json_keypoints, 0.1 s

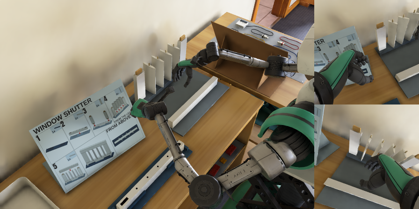R 606 8 165, -1 30 -95, 100 -4 -2, 44, tips 15 17 124, 21 76 125, 4 76 125, -13 77 122, -27 78 109. L 592 257 169, 6 -35 -94, -100 1 -6, 45, tips 15 -17 125, 21 -76 126, 4 -77 126, -12 -77 121, -28 -79 109. Base. Camera -17 924 1174, 44 -53 -72, -77 -64 0
{"right": {"points": [607.1, -28.9, 279.6, 574.6, 8.7, 165.8, 638.3, 6.3, 164.7], "thumb": [15.4, 17.3, 123.9], "index": [21.5, 75.9, 125.4], "middle": [3.8, 76.1, 124.9], "ring": [-12.8, 76.6, 121.8], "little": [-27.2, 78.5, 108.8]}, "left": {"points": [585.1, 298.7, 281.3, 559.7, 257.0, 167.0, 624.2, 256.5, 171.1], "thumb": [15.0, -16.9, 124.7], "index": [21.3, -76.5, 125.6], "middle": [3.9, -76.6, 125.5], "ring": [-12.4, -76.7, 121.4], "little": [-27.8, -79.1, 108.9]}, "base": [0.0, 0.0, 0.000]}

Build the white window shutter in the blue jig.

{"right": {"points": [630.5, -67.2, 306.2, 600.8, -29.9, 191.6, 664.4, -32.2, 192.0], "thumb": [15.3, 17.5, 123.9], "index": [21.4, 76.0, 125.4], "middle": [3.8, 75.8, 124.9], "little": [-27.2, 78.6, 108.8]}, "left": {"points": [602.2, 268.7, 307.9, 579.6, 227.2, 193.0, 644.1, 227.7, 198.3], "thumb": [14.9, -16.7, 124.9], "middle": [3.9, -77.2, 125.6], "ring": [-12.3, -76.2, 121.4], "little": [-27.0, -79.1, 108.9]}, "base": [0.0, -0.2, 0.000]}
